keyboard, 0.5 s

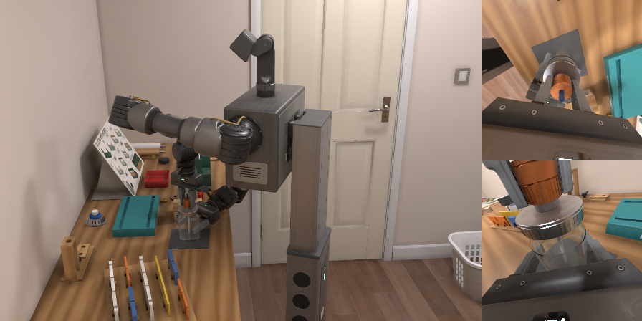R -211 959 1773, -68 24 -69, -71 0 70, 79. L -206 867 1779, 0 100 0, -86 0 51, 35. Base. Camera 1016, 0 37 93, 100 1 0

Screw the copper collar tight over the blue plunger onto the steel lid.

R> x8 L> f1 e58 x7
